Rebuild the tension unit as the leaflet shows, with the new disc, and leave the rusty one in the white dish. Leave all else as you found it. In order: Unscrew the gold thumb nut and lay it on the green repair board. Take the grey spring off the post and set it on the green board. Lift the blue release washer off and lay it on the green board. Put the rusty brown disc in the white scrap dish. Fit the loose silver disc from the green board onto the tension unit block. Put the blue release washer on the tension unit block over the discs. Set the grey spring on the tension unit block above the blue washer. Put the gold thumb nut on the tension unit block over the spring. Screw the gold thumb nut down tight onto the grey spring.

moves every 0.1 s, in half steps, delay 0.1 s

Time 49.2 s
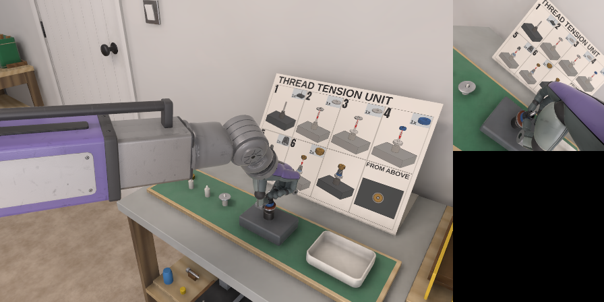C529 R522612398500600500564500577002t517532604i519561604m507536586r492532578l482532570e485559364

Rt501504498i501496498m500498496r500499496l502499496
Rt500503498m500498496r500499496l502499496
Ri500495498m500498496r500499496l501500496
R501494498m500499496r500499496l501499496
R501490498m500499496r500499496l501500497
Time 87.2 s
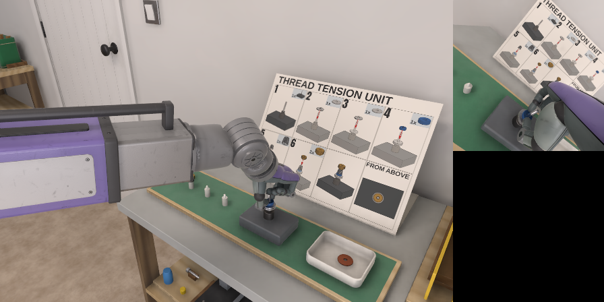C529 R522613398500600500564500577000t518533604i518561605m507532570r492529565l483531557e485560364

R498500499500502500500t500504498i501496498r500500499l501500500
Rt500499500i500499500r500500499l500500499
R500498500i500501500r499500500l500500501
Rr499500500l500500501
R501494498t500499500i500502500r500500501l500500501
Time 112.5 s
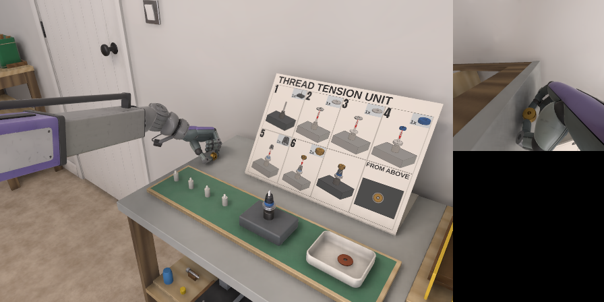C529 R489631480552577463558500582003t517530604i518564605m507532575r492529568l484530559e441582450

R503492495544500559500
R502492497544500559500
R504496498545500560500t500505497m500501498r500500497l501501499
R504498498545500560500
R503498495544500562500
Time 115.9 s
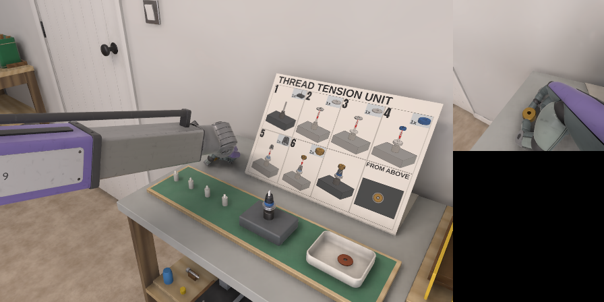C529 R486633482455583532558500581004t518530604i518564605m507533570r492528564l483531556e479586423

Rt500501500i500499500r500500499
Rt500499500i500501500r500500499
R498500499499500497500r499500500
Rt500498500i500501500r499500500
R498498499498500496500i500501500r500500499
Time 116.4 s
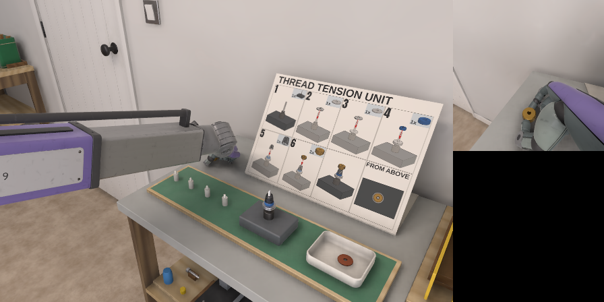C529 R486633482456584532558499581006t518528604i518566605m507533570r492528564l483531556e478586423

R498498499487500483500t499495500i499505501r500500499
R499496497474500466500t498493500i498508500m500501507r500500504l499501504
R499496497467500454500t498493500i498509501m500501511r499502510l499500506
R501496498463500452500t499496500i499508501m499502511l500500510
R501496498467500454500t500499500i499504501m499503510r499502508l500500510
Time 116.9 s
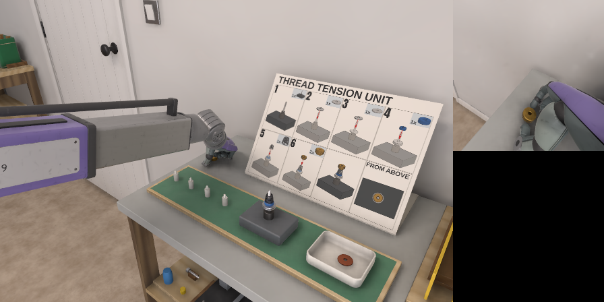C529 R487633481480597514558500581017t517522604i517573605m507534580r492530572l483531562e469580430

R501496498469500458500t500501500i500501501m499503507r500502506l500501509
R499496497482500473500t500506499i501494499m500501503r500501502l500501504
R499496497491500488500t501511497i502487496m500499497r500499496l500500499
Rt501514495i503484493r500499496l501499496
Rt500497501i500503501m500501502r500500501l500501502
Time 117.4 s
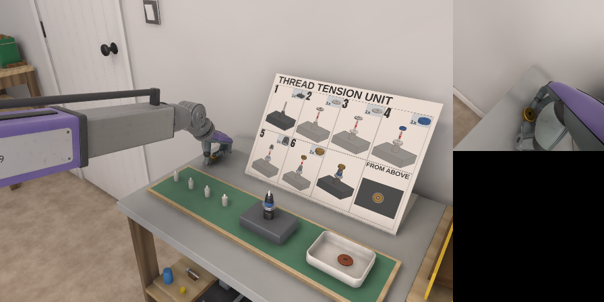C529 R488633480500600500558500581006t518529603i518565603m506535582r491531575l482531567e461577435

Rt499493502i498508503m500501503l500501504
Rt499492502i498509504l500500504
Rt500496500i499504501m500501502l500500502
Rt500499500i500500499
Ri500499500l500501501
R500496500t500501500i500499500
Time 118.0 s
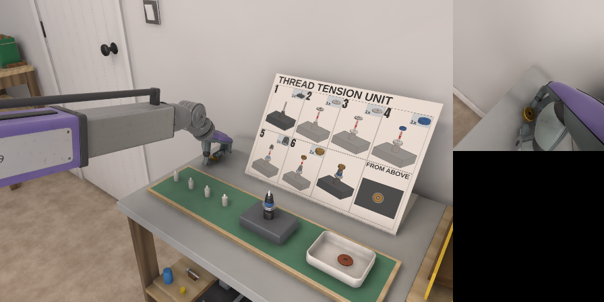C529 R488633480500600500558500581017t517522604i517573605m506537587r491531579l482532570e461577435

hold
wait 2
R498500499
Rt500501500i500498500
Rt501505500i501495500
hold
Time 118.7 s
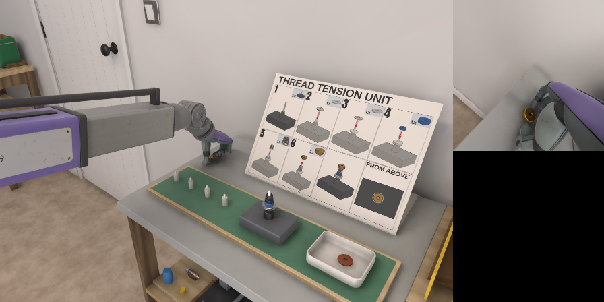C529 R488633481500600500558500581016t517524604i517572605m506537587r491531579l482532570e461577435

Ri500495500
Ri500495499
Rt500502499i501495499
Ri501495499
Rt499499499i500499499
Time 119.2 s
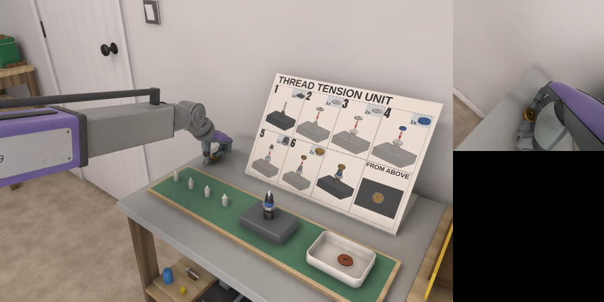C529 R488633481500600500558500581008t518528604i518565605m506537587r491531579l482532570e461577435

Rt500502499i500497499m500499498r500499497l500500499
Rt500505498i500495497m500498496r500499496l501499496
Ri501494497
Rt500506498i501493497m500498496r500499496l502499496
Rm500498496r500499496l502500496
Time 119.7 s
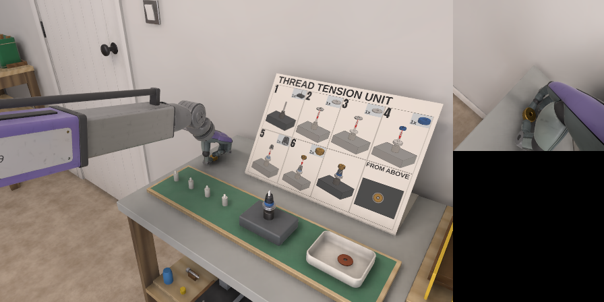C529 R488633481500600500558500581005t518529604i518564604m506535583r492530575l483531566e461577435

Rm500498496r500499496l501500496
Rt501506498i501493497m500499496r500499496l501499496
Rm500499496r500499496l500499496
R498494499m500499496r500499496l500500496
R498488499m500499496r500499496
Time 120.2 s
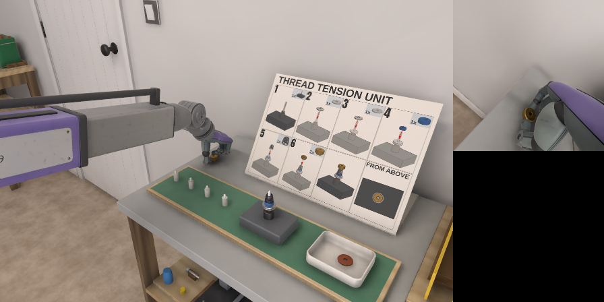C529 R488633481500600500558500581004t518530604i518564605m507533577r492529569l483530560e461577435

R499480497m500499496r500499496l500500498
R499470497m500500496r500500496l500500498
R499470497
R501480498
Rm500500498r500501497
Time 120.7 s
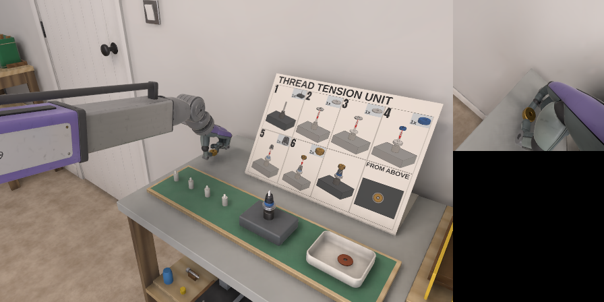C529 R487628481500600500558500581003t518530604i518564605m507532572r492528565l483531556e461573435

hold
hold
R500478496500490500500
R502456489500478500500
R509432473500464500500
R518420455500456500500
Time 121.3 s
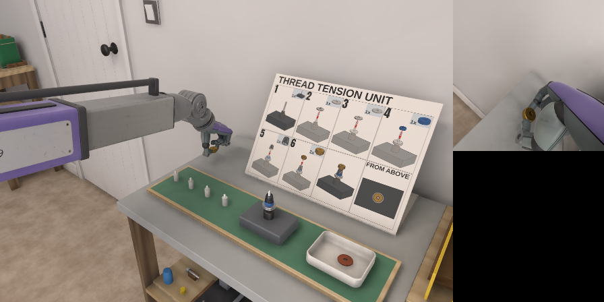C529 R488623480500600500551500586003t518530604i518564605m507532570r492529564l483531556e464567432

R525420436500448500500
R531428421502444501500
R536440410502444501500
R540450403500444500500
R541458401500444500500
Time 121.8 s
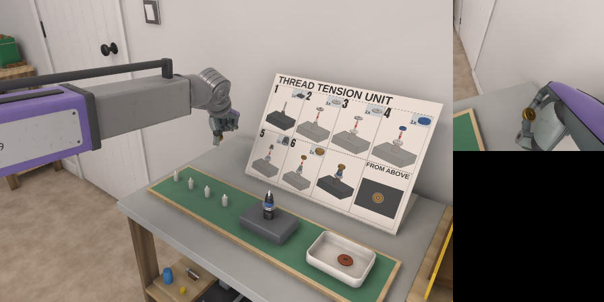C529 R495607463501600500509500600003t518530604i518564605m507532570r492529564l483531556e480554415

R541466397499442502500
R542472395499442502500
R542476395499442502500
R542482395499444502500
R542486395497444501500
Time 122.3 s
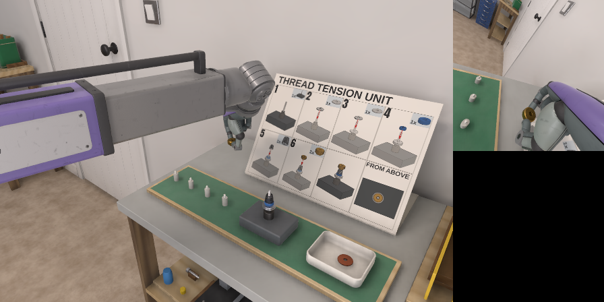C529 R505600439501600501463499593003t518530604i518564605m507532570r492529564l483531556e500549398

R543490393497444501500
R543494393497442501500
R543500393497444501500
R542506395497444501500
R539512404497450501500
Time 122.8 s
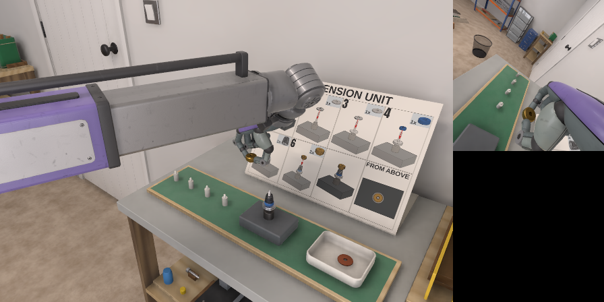C529 R516599414501600501425500566003t518530604i518564605m507532570r492529564l483531556e518548385

R532516419497456501500
R522520443497466501500
R513522463497476501500
R506516483
hold
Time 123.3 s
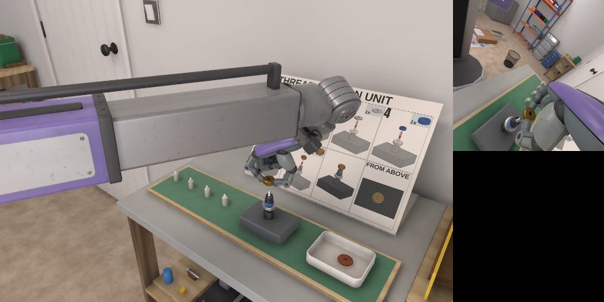C529 R522603400500600501409500541003t518530604i518564605m507532570r492529564l483531556e526552381

hold
hold
hold
R498500499
R498502499
R498506499
